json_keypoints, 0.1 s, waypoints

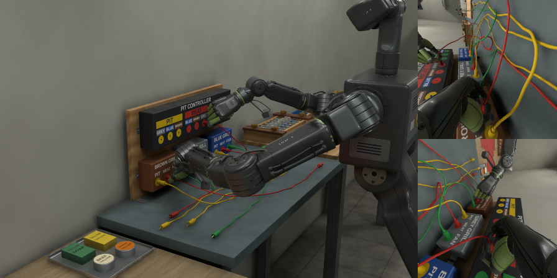R 638 -52 198, 74 0 -67, 0 100 0, 0, tips 18 36 105, 19 55 107, 7 44 66, -10 41 60, -22 41 54. L 639 184 58, 74 0 -67, 0 100 0, 0, tips 18 -36 105, 19 -56 107, 6 -44 66, -10 -41 59, -22 -41 54. Base. Camera -277 1438 653, 50 -82 -28, -85 -53 0
{"right": {"points": [549.4, -52.2, 278.5, 638.5, -61.8, 198.1, 638.4, -41.8, 198.1], "thumb": [18.0, 36.0, 104.7], "index": [18.9, 55.4, 106.6], "middle": [6.7, 44.0, 66.2], "ring": [-9.8, 40.6, 59.5], "little": [-21.6, 40.8, 53.7]}, "left": {"points": [550.4, 184.3, 138.8, 639.5, 194.3, 58.4, 639.5, 174.3, 58.4], "thumb": [18.0, -36.0, 105.0], "index": [18.8, -56.1, 106.9], "middle": [6.4, -44.1, 66.3], "ring": [-9.7, -40.6, 59.5], "little": [-21.9, -41.0, 53.5]}, "base": [0.0, 0.0, 0.000]}

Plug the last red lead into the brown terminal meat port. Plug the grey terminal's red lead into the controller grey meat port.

{"right": {"points": [539.1, -53.7, 284.5, 627.4, -67.6, 203.1, 627.2, -38.1, 203.2], "thumb": [17.0, 29.0, 107.7], "index": [16.9, 65.4, 107.6], "middle": [6.7, 43.6, 72.8], "ring": [-10.1, 40.2, 63.1], "little": [-21.6, 38.8, 58.7]}, "left": {"points": [539.8, 183.5, 139.4, 628.4, 198.1, 58.4, 628.3, 168.6, 58.4], "thumb": [17.0, -29.0, 108.0], "index": [16.8, -65.0, 107.9], "middle": [6.4, -44.1, 70.3], "ring": [-9.7, -40.6, 63.5], "little": [-21.0, -39.4, 59.1]}, "base": [0.5, 0.0, 0.000]}
